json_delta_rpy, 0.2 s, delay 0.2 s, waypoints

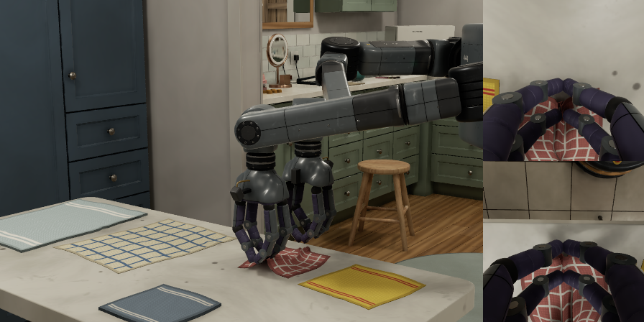R 577 188 784, 0 0 -100, -73 68 0, 0, tips 22 -8 176, 22 8 176, -22 8 176, -22 -8 176. L 697 314 785, 0 0 -100, 73 -68 0, 0, tips 22 6 177, 22 -8 178, -22 -10 177, -22 9 177. Camera 859 1750 1256, -8 -98 -19, -100 9 -1

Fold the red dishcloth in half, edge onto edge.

{"right": {"position": {"x": 1.5, "y": -0.3, "z": -5.2}, "rotation": {"roll": 0.0, "pitch": 0.0, "yaw": 0.1}, "grip": 0.11, "thumb": {"thumb_x": 0.0, "thumb_y": -13.0, "thumb_z": 0.0}, "index": {"index_x": 0.0, "index_y": 13.0, "index_z": 0.0}, "middle": {"middle_x": 0.0, "middle_y": 12.0, "middle_z": 0.0}, "ring": {"ring_x": 0.0, "ring_y": -12.0, "ring_z": 0.0}}, "left": {"position": {"x": -0.4, "y": -0.4, "z": -0.4}, "thumb": {"thumb_x": 0.0, "thumb_y": -8.4, "thumb_z": -3.7}, "index": {"index_x": 0.0, "index_y": 11.8, "index_z": -4.6}, "middle": {"middle_x": 0.0, "middle_y": 8.3, "middle_z": -3.2}, "ring": {"ring_x": 0.0, "ring_y": -9.3, "ring_z": -4.2}}}
